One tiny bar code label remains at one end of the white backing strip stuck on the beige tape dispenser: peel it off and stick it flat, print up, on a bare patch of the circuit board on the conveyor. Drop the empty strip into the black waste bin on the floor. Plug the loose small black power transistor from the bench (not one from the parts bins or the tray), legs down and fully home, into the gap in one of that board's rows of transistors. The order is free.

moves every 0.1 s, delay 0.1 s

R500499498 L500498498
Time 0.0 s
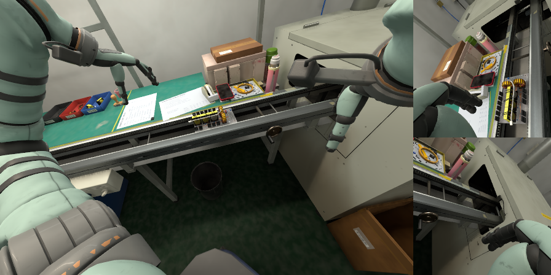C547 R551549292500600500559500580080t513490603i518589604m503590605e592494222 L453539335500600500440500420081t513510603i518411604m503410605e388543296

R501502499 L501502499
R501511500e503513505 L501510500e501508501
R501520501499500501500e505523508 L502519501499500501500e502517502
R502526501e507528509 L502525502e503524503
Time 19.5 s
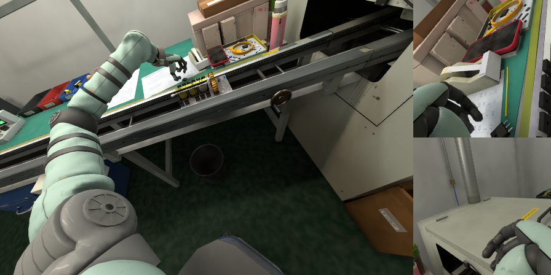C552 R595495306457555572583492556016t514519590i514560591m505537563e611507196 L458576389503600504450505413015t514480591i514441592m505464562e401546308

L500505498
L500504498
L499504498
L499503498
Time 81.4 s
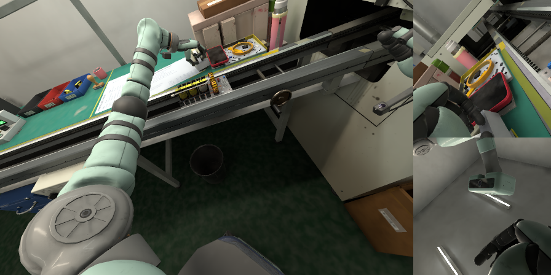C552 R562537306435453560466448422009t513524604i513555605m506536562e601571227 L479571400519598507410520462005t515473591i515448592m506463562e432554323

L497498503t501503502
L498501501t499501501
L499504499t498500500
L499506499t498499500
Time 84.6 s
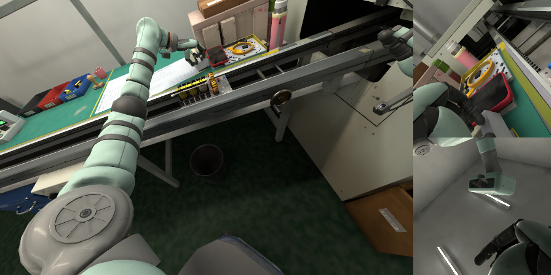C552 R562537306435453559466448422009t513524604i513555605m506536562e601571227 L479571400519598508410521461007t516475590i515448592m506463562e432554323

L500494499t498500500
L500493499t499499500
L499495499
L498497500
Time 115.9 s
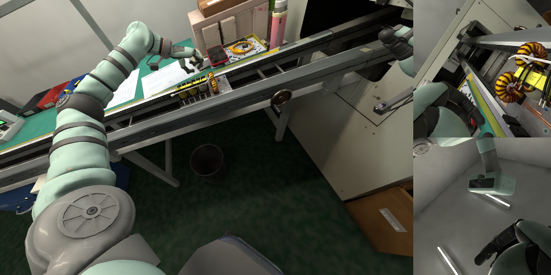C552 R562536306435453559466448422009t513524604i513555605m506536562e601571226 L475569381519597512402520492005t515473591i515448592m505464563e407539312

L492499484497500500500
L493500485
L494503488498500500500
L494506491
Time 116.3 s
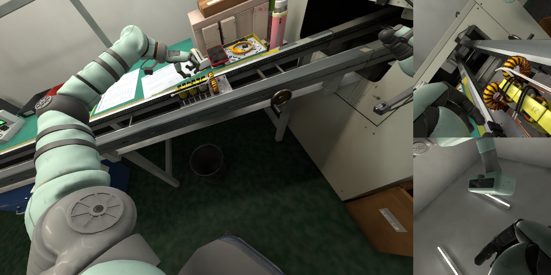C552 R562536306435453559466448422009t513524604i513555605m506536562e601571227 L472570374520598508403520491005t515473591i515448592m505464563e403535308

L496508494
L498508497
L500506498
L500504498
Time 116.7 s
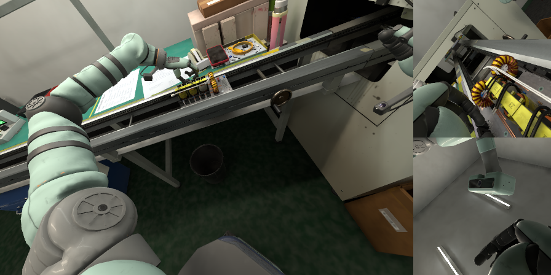C552 R562536306435453559466448422009t513524604i513555605m506536562e601571227 L471574373520598507403520491005t515473591i515448592m505464563e402535307

hold
hold
hold
L498501499
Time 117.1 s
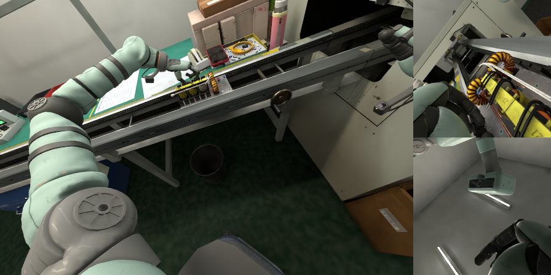C552 R562536306435453559466448422009t513524604i513555605m506536562e601571226 L471575373520598507403520491005t515473591i515448592m505464563e402535307

L497503499
L497503499
L498502499
L500501499
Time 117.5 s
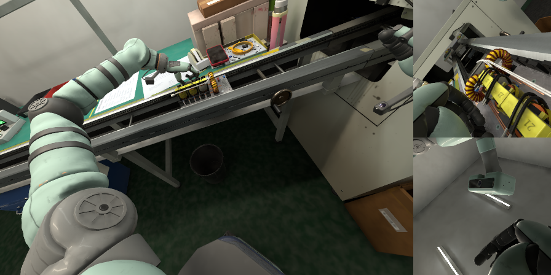C552 R562536306435453560466448422009t513524604i513555605m506536562e601571226 L470577373520598507403520491005t515473591i515448592m505464563e401536307

L503500498
L504499498
L504499499
L504499499
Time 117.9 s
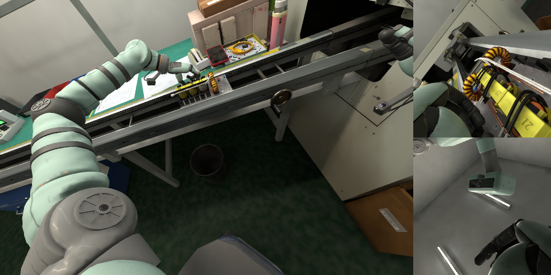C552 R562536306435453559466448422009t513524604i513555605m506536562e601571226 L471578373520598507403520491005t515473591i515448592m505464563e402537308

L504499499
L504500499
L503500499
L503500499t500501499
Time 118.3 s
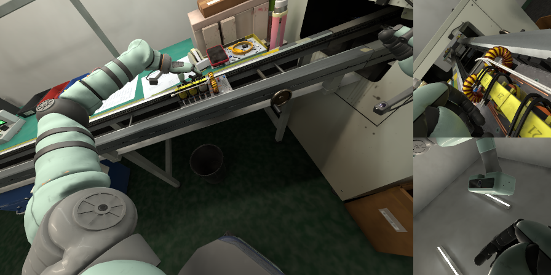C552 R562536306435453559466448422009t513524604i513555605m506536562e601571227 L473579374520598507403520491005t515473591i515448592m505464563e403538309

L503501498
hold
hold
hold
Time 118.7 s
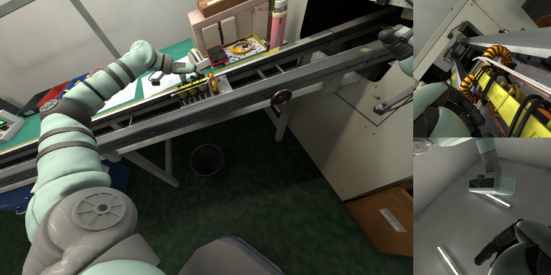C552 R562536306435453559466448422009t513524604i513555605m506536562e601571226 L474579374520598507403520491006t515474590i515448592m505464563e403539309

L499497500502493499500
L498497502503487498500
L498497500502491499500
hold
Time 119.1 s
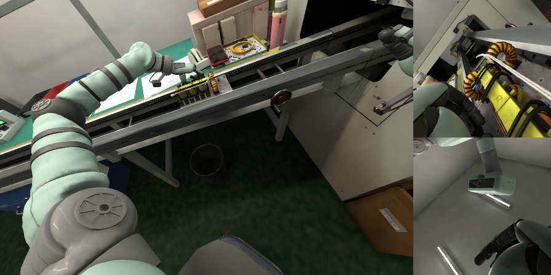C552 R562536306435453559466448422009t513524604i513555605m506536562e601571226 L473579375520597512404522480006t515474590i515448592m505464563e401535306

hold
hold
hold
hold
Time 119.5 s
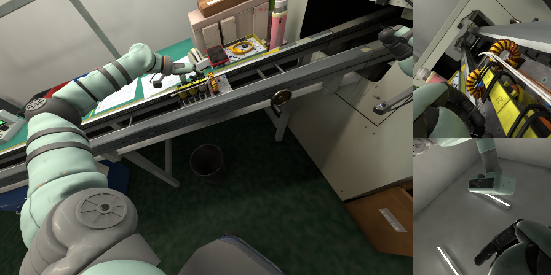C552 R562536306435453560466448422009t513524604i513555605m506536562e601571226 L473579375520597512405522480006t515474590i515448592m505464563e401535306

Lm499503491
hold
hold
hold
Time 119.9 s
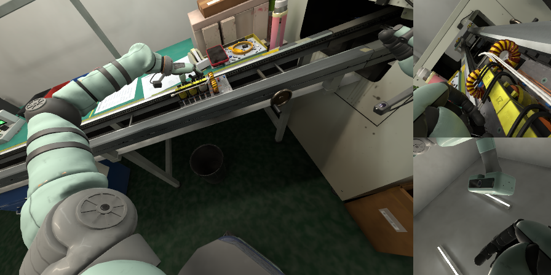C552 R562536306435453559466448422009t513524604i513555605m506536562e601571226 L473579375520597512405522480005t515474590i515448592m505466556e401535306

hold
hold
hold
hold
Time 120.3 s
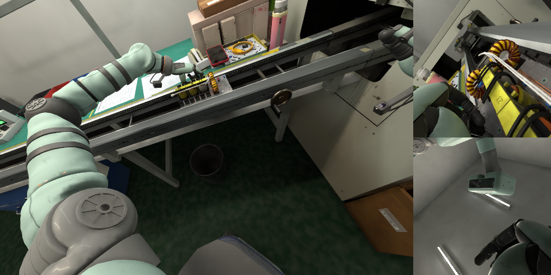C552 R562536306435453559466448422009t513524604i513555605m506536562e601571226 L473579375520597512405522480004t515474590i515448592m504467554e401535306

hold
L500500498498501499500
L501502498497502499500
L501502499497503499500
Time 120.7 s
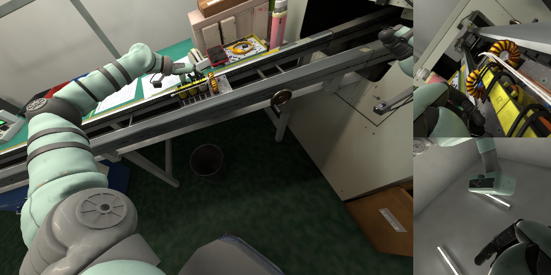C552 R562536306435453559466448422009t513524604i513555605m506536562e601571227 L474580374521597510405523480004t515474590i515448592m504467554e401537307

L501501499497503500500
Lm501499500e506506506
L501502499
Lm501499501
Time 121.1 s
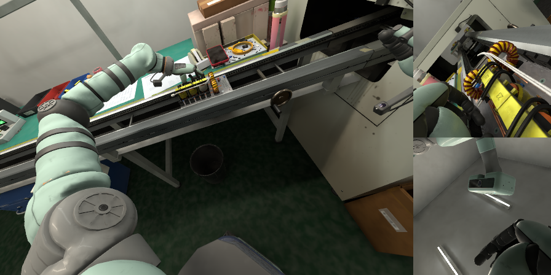C552 R562536306435453559466448422009t513524604i513555605m506536562e602571227 L474580374521597506404522483005t515474590i515448592m505466553e403538309

Lm500499502
hold
Lm499499503
Lm499500503
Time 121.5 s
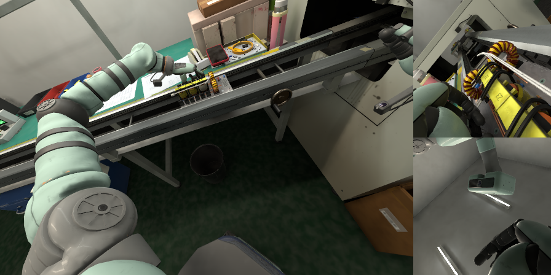C552 R562536306435453559466448422009t513524604i513555605m506536562e602571227 L474580375522597507404522483005t515474590i515448592m505466554e403538309

Lm498501502
Lm499501500
Lm500502498
Lm501501496
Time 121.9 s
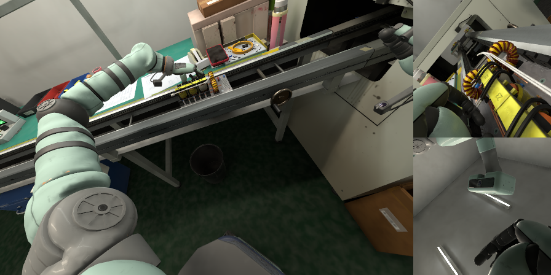C552 R562536306435453559466448422009t513524604i513555605m506536562e601571227 L474580375522597507404522483005t515474590i515448592m503466555e403538309

Lm502501495
Lt500499501m503499495
Lm503498498
Lm502498501
